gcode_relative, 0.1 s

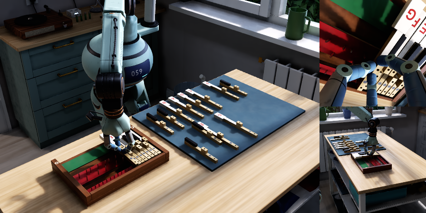R 480 -400 70, -7 10 -99, 4 99 9, 10, tips 0 -2 144, 16 7 146, -17 8 146. Base. Camera 1322 -957 837, -64 56 -52, 66 75 -1

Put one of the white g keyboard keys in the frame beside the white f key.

G91 G1 X-1.0 Y0.0 Z-3.5 A0.0 B-0.6 C-0.2 S0.0
